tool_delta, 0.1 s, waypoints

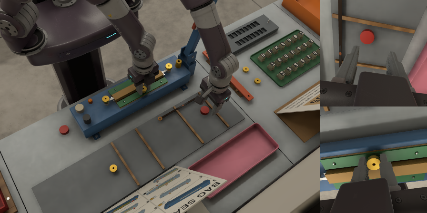R -20 889 605, 0 100 0, -80 0 -60, 24. L 216 894 544, -1 100 0, 57 1 -82, 52. Base. Camera 973, 4 86 51, 100 -5 0

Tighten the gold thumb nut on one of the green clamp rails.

R500500500499500585476 L500500499500501500500 B500500500
